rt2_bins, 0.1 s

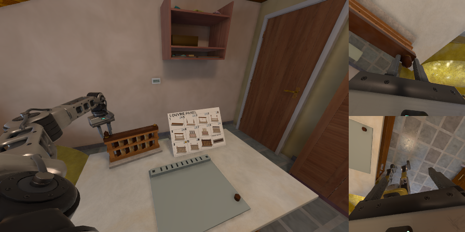R 320 -220 411, 0 0 -100, 0 -100 0, 110. L 301 711 215, 0 0 -100, -100 3 0, 35. Base. Head 39 25. Camera 112 58 588, 70 57 -42, 63 -78 0

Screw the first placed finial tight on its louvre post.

0 128 128 128 128 128 128 0 128 128 128 128 128 170 175 128 128 128 128 128
